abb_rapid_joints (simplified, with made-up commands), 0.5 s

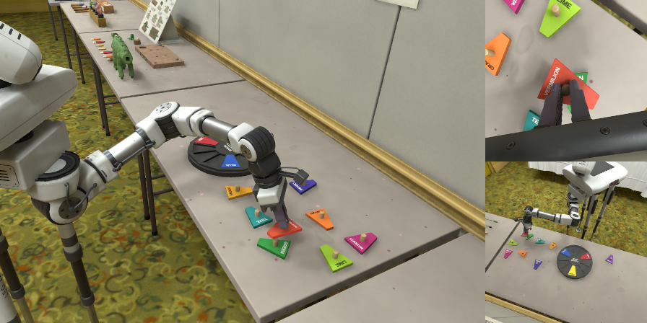R joints -56 108 77 97 83 83 -38, 811 23 92, 36 -4 -93, -12 -99 0, 12. Torso joints 463. Base. Camera 766 -713 715, -8 85 -53, 99 11 4
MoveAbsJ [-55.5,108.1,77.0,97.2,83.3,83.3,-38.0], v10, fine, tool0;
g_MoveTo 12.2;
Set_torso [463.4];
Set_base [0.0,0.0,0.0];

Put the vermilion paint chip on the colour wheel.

MoveAbsJ [-74.0,108.3,74.3,105.4,83.2,85.3,-47.6], v300, fine, tool0;
g_MoveTo 0.0;
